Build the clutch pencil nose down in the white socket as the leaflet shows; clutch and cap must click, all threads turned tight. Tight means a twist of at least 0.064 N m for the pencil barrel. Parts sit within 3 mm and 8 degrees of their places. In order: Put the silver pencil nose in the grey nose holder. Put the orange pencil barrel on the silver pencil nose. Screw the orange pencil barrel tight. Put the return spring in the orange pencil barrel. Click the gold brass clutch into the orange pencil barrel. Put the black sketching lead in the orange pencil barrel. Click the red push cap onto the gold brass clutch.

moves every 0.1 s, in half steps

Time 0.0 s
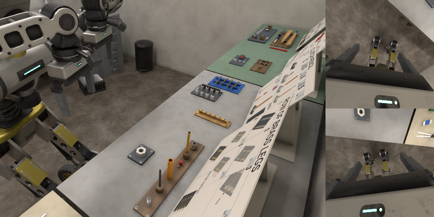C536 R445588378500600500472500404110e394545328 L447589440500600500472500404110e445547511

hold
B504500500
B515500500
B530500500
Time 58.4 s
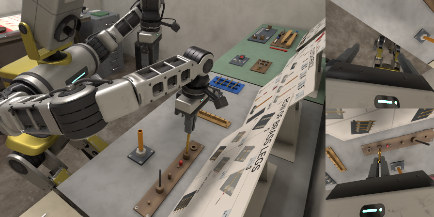C536 R522608375500600500442500418007e464561333 L491589443500600500472500404110e485553512

R467430503
R446432504
R428440507e463460473
R418450508e460464470
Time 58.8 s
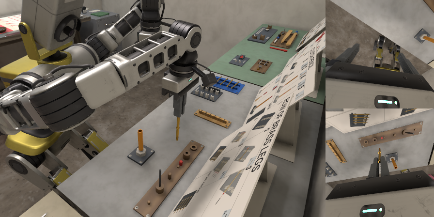C536 R511594376501600500442500418007e458553330 L491589443500600500472500404110e485553512

R413460508e459472468
R413470508e459480468
R420478507e465484472
R430486506e470488477
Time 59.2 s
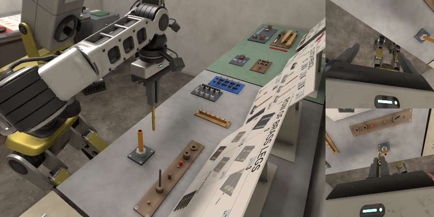C536 R493587378501600500442500418007e449548323 L491589443500600500472500404110e485553512

R447496506
R465504504
R484506502
hold
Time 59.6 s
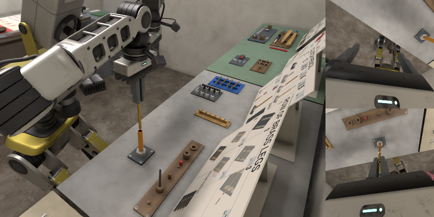C536 R485587379500600500442500418007e446548320 L491589443500600500472500404110e485553512

R500500500
hold
hold
R504502499
R506504498
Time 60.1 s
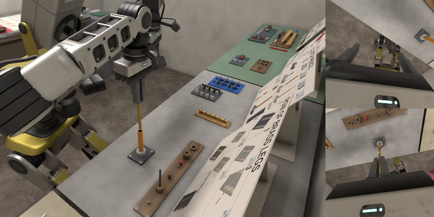C536 R485587379500600500442500418007e446548320 L491589443500600500472500404110e485553512

R502506499
R496510501
R496526501
R498542501
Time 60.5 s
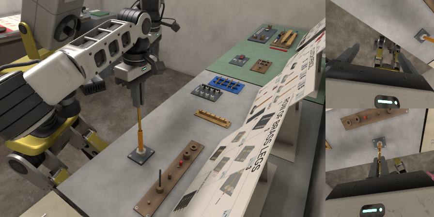C536 R485591379500600500442500418007e446549320 L491589443500600500472500404110e485553512

R500548500
R500544500
R500534500
R500524500
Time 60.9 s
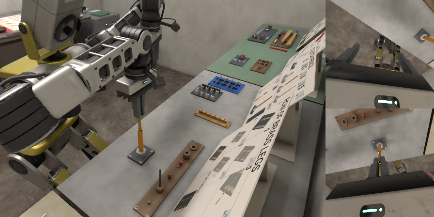C536 R485600379500600500442500418007e448553318 L491589443500600500472500404110e485553512

R500516500e497500499
R500512500
R500506500
hold
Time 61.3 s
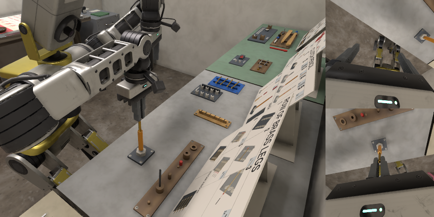C536 R485602379500600500442500418007e447553318 L491589443500600500472500404110e485553512

hold
R500510500
R500522500
R500534500
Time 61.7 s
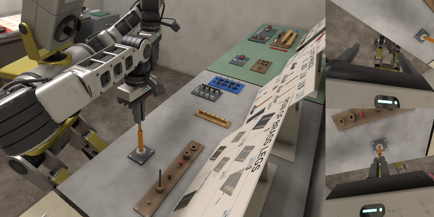C536 R485605379500600500442500418007e448554317 L491589443500600500472500404110e485553512

R500542500
R500542500
R500536500
R500526500
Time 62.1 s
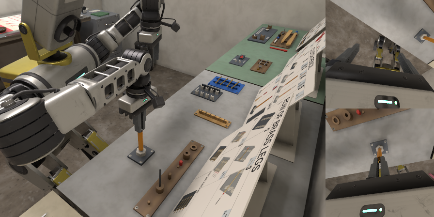C536 R485613379500600500442500418007e449558316 L491589443500600500472500404110e485553512

R500518500
R500518500
R500522500
R499522498
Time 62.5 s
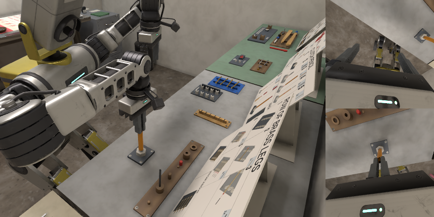C536 R485614379501600500442501418007e450559316 L491589443500600500472500404110e485553512

hold
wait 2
R500510500
R500502500
R500498500
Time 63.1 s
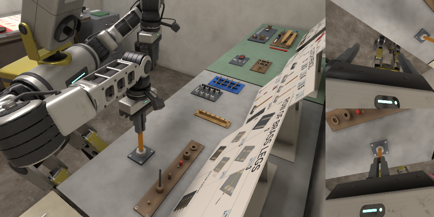C536 R485614379500600500442500418007e450559316 L491590443500600500472500404110e485553512

R498494501
hold
hold
hold
R500502500
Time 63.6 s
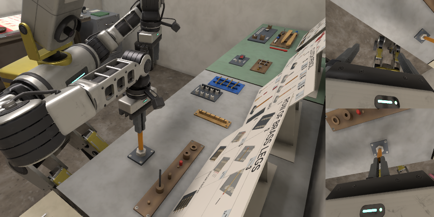C536 R485613379500600500442500418007e450559316 L491589443500600500472500404110e485553512

R500504500500500500523
hold
hold
hold
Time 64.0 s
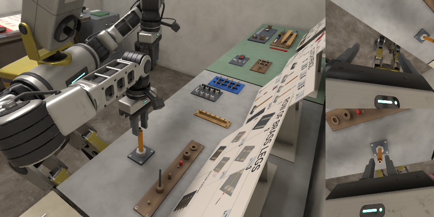C536 R485614379501600500442500418030e450559316 L491589443500600500472500404110e485553512

R499498498
R501486496
R506474492e491486499
R514474474e487490494
